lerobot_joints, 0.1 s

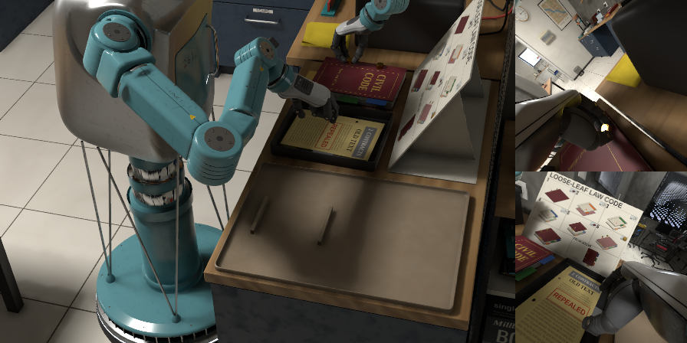R joints 76 31 -82 131 31 -89 104, 436 -21 103, 2 33 -94, 100 -6 0, 37, tips 15 11 124, 15 82 126, 6 43 74. L joints 93 46 -101 84 103 -107 -154, 437 328 46, 0 -1 -100, 97 -23 0, 10, tips 16 -36 124, 24 -61 125, 6 -61 125. Torso joints 254. Base. Camera 806 -1446 1143, -27 73 -63, 95 30 -5
{"right_j1.pos": 75.7, "right_j2.pos": 30.7, "right_j3.pos": -81.9, "right_j4.pos": 130.8, "right_j5.pos": 31.2, "right_j6.pos": -88.9, "right_j7.pos": 103.6, "right_grip.pos": 38, "right_thumb_x.pos": 15.4, "right_thumb_y.pos": 11.1, "right_thumb_z.pos": 124.4, "right_index_x.pos": 15.4, "right_index_y.pos": 82.1, "right_index_z.pos": 125.7, "right_middle_x.pos": 6.4, "right_middle_y.pos": 43.5, "right_middle_z.pos": 74.1, "left_j1.pos": 93.3, "left_j2.pos": 45.7, "left_j3.pos": -101.1, "left_j4.pos": 83.9, "left_j5.pos": 103.3, "left_j6.pos": -107.3, "left_j7.pos": -154.0, "left_grip.pos": 11, "left_thumb_x.pos": 15.7, "left_thumb_y.pos": -35.6, "left_thumb_z.pos": 124.1, "left_index_x.pos": 23.7, "left_index_y.pos": -61.0, "left_index_z.pos": 125.5, "left_middle_x.pos": 6.4, "left_middle_y.pos": -60.5, "left_middle_z.pos": 124.6, "t1.pos": 254.0, "forward.pos": 0.0, "left.pos": 0.0, "turn_left.pos": 0.0}

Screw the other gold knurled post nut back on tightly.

{"right_j1.pos": 75.4, "right_j2.pos": 30.7, "right_j3.pos": -82.1, "right_j4.pos": 130.5, "right_j5.pos": 30.9, "right_j6.pos": -88.6, "right_j7.pos": 103.5, "right_grip.pos": 38, "right_thumb_x.pos": 15.9, "right_thumb_y.pos": 11.0, "right_thumb_z.pos": 124.4, "right_index_x.pos": 15.5, "right_index_y.pos": 82.6, "right_index_z.pos": 125.9, "right_middle_x.pos": 6.3, "right_middle_y.pos": 43.6, "right_middle_z.pos": 73.8, "left_j1.pos": 92.6, "left_j2.pos": 46.0, "left_j3.pos": -100.6, "left_j4.pos": 80.9, "left_j5.pos": 106.6, "left_j6.pos": -106.1, "left_j7.pos": -148.4, "left_grip.pos": 0, "left_thumb_x.pos": 15.7, "left_thumb_y.pos": -35.6, "left_thumb_z.pos": 123.0, "left_index_x.pos": 24.7, "left_index_y.pos": -61.0, "left_index_z.pos": 125.5, "left_middle_x.pos": 6.4, "left_middle_y.pos": -59.5, "left_middle_z.pos": 124.6, "t1.pos": 256.3, "forward.pos": -0.1, "left.pos": 0.1, "turn_left.pos": 0.0}
